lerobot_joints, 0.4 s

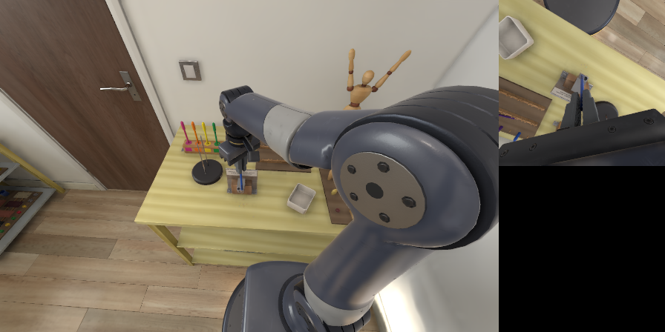R joints -33 16 90 0 74 167, 385 211 211, 1 1 -100, -71 70 0, 6. Torso joints 441. Base. Head 4 50. Camera 17 159 662, 64 4 -76, 7 -100 0
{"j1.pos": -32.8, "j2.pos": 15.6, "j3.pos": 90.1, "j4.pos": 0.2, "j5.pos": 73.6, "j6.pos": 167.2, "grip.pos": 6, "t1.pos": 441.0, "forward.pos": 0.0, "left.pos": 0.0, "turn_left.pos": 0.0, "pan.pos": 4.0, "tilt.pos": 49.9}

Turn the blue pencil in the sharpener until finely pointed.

{"j1.pos": -32.7, "j2.pos": 15.9, "j3.pos": 90.1, "j4.pos": 0.4, "j5.pos": 73.9, "j6.pos": 166.6, "grip.pos": 20, "t1.pos": 441.0, "forward.pos": 0.1, "left.pos": 0.1, "turn_left.pos": 0.0, "pan.pos": 4.0, "tilt.pos": 49.7}
